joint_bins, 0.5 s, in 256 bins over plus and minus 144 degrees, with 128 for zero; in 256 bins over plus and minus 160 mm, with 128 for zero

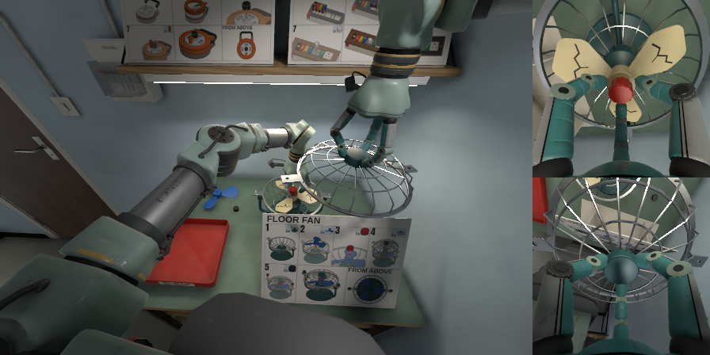R joints 136 21 -115 90 -81 105 -61, 466 -102 1330, 0 -1 -100, -6 -100 1, 41, tips 0 -28 146, 25 14 145, -25 14 146. L joints 93 1 -110 48 -101 92 51, 628 26 1039, 0 0 -100, 83 56 0, 43, tips 0 30 146, 26 -15 146, -26 -15 147. Torso joints 497. Base. Head 13 41. Camera 111 18 1541, 74 17 -66, 22 -98 0

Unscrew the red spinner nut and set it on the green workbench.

128 128 128 128 128 128 128 46 128 128 128 128 128 128 128 128 127 129 128 126 128 130 127 76 78 128 128 128 128 128 128 128 128 128 128 128 128 128 128 128
